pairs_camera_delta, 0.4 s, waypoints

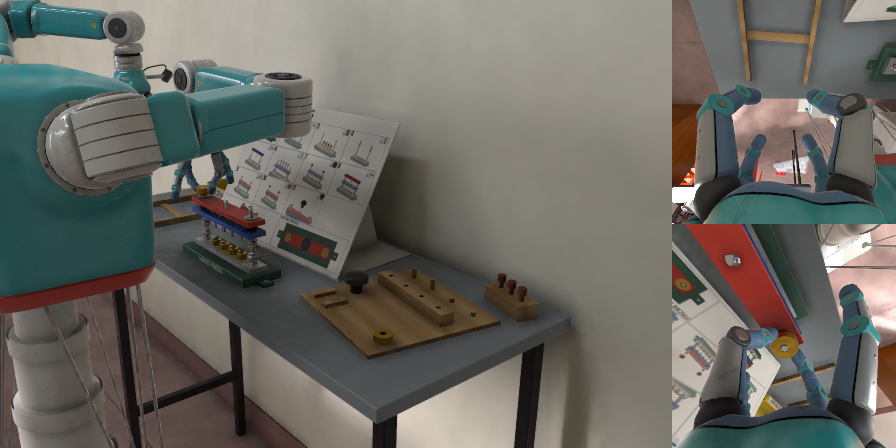R -262 -73 1372, 0 95 31, -82 -17 55, 24, tips 0 -18 123, 75 0 122, 0 20 123, -75 0 122. L -446 -214 1536, 1 95 32, 99 3 -12, 67, tips 0 40 123, 40 0 123, 0 -40 123, -41 0 123. Base. Camera 506, -1 -95 -32

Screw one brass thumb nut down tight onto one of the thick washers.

R: position x=+0 y=+1 z=+0 grip=+9 thumb thumb_x=+0 thumb_y=-4 thumb_z=+0 index index_x=+0 index_y=+0 index_z=+0 middle middle_x=+0 middle_y=+4 middle_z=+0 ring ring_x=-1 ring_y=+0 ring_z=+0 | L: position x=-1 y=+0 z=+0 rotation rx=+0.5 ry=+0.4 rz=+0.4 grip=-1 thumb thumb_x=+0 thumb_y=+0 thumb_z=+0 index index_x=+1 index_y=+0 index_z=+0 middle middle_x=+0 middle_y=+0 middle_z=+0 ring ring_x=+0 ring_y=+0 ring_z=+0 | base forward=+0 left=+0 turn_left=+0.0
